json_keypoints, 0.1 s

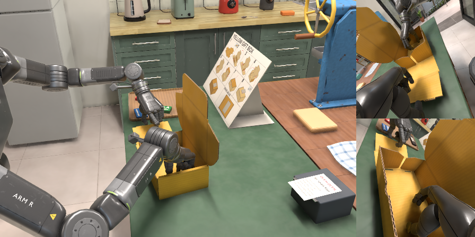R 515 2 17, 0 1 -100, 66 75 1, 48, tips 14 12 124, 23 75 125, 6 76 124, -10 41 61, -22 40 55. L 487 290 28, 3 -10 -99, -34 94 -10, 29, tips 16 -16 107, 16 -77 108, 7 -44 74, -10 -40 66, -21 -39 60. Base. Camera 331 -809 688, 20 85 -49, 97 -25 -3
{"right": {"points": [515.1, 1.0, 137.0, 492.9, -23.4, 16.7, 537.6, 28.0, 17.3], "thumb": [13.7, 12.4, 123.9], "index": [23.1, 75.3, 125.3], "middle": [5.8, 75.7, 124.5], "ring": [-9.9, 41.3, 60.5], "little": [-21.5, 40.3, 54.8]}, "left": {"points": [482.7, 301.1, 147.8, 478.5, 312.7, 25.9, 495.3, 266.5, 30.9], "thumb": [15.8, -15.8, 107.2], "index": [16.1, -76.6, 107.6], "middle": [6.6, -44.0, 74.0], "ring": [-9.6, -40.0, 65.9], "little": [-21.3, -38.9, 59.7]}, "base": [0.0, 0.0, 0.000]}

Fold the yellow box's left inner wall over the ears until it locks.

{"right": {"points": [513.0, -1.0, 121.2, 495.4, -20.1, 1.0, 530.5, 20.2, 1.4], "thumb": [15.7, 20.2, 123.9], "index": [23.3, 75.5, 125.8], "middle": [5.8, 76.7, 124.5], "ring": [-10.0, 41.6, 60.4], "little": [-20.5, 40.3, 54.8]}, "left": {"points": [484.1, 287.6, 164.4, 480.3, 296.9, 42.7, 495.8, 254.4, 47.4], "thumb": [17.3, -19.2, 105.6], "index": [15.8, -76.6, 107.5], "middle": [6.6, -44.1, 73.2], "ring": [-9.6, -40.7, 65.6], "little": [-21.5, -38.9, 59.8]}, "base": [0.0, -0.1, 0.000]}
